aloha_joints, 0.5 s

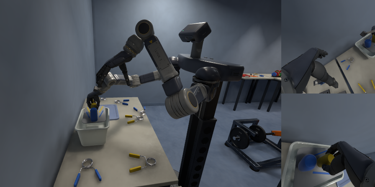R joints 7 75 -64 59 27 -93 72, 664 -90 238, 0 0 -100, 85 -52 0, 35, tips 16 21 124, 22 70 126, 4 71 126, -12 63 122, -27 65 109. L joints 39 97 -38 81 63 -112 28, 539 249 506, 0 0 -100, -100 0 0, 96, tips 15 12 123, 21 -106 124, 4 -106 125, -13 -107 122, -28 -104 102. Torso joints 687. Base. Camera 562 848 685, -21 -91 -35, -98 20 6
[0.682, 1.693, -0.669, 1.418, 1.091, -1.949, 0.493, 1.00, 0.015, 0.012, 0.123, 0.021, -0.106, 0.124, 0.004, -0.106, 0.125, -0.013, -0.107, 0.122, -0.028, -0.104, 0.102, 0.122, 1.304, -1.117, 1.031, 0.465, -1.615, 1.250, 0.36, 0.016, 0.021, 0.124, 0.022, 0.070, 0.126, 0.004, 0.071, 0.126, -0.012, 0.063, 0.122, -0.027, 0.065, 0.109, 0.687, 0.000, 0.000, 0.000]

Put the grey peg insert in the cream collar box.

[0.683, 1.693, -0.668, 1.419, 1.092, -1.949, 0.493, 1.00, 0.015, 0.012, 0.123, 0.021, -0.106, 0.124, 0.004, -0.106, 0.125, -0.013, -0.107, 0.122, -0.028, -0.104, 0.102, 0.091, 1.321, -1.108, 0.969, 0.455, -1.623, 1.277, 0.21, 0.019, 0.057, 0.111, 0.020, 0.048, 0.119, 0.005, 0.057, 0.121, -0.012, 0.063, 0.122, -0.027, 0.065, 0.109, 0.687, 0.000, 0.000, 0.000]
